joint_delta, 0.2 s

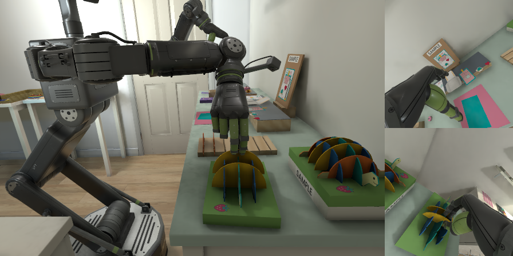R joints 90 40 -91 63 -126 105 -68, 582 -430 107, 0 -4 -100, -7 -100 4, 11, tips 15 35 124, 24 60 125, 6 60 125, -10 40 60, -22 40 54. L joints 91 28 -57 88 57 -101 48, 575 133 286, 0 0 -100, -100 0 0, 96, tips 15 12 123, 21 -106 124, 4 -106 125, -13 -107 122, -28 -104 102. Torso joints 349. Camera 525 -885 312, -8 94 -33, 100 7 -7

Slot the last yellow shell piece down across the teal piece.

R507502512495516505492501t500499500i500499500m500500500r500500502l501500504
